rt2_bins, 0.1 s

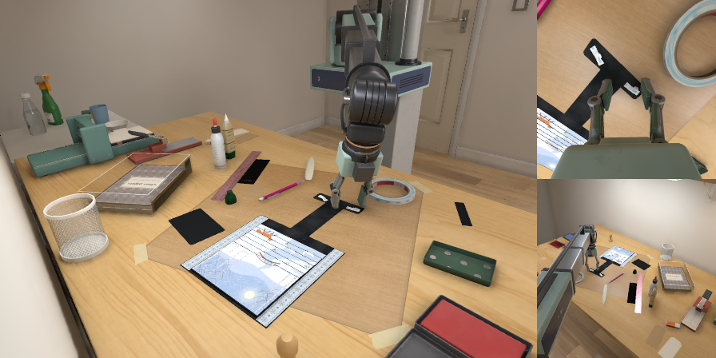R 637 447 21, -12 -24 -96, -80 60 -5, 46. Camera 1151 822 382, -56 -70 -44, -76 64 -5

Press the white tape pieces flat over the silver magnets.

0 128 128 128 128 128 128 133
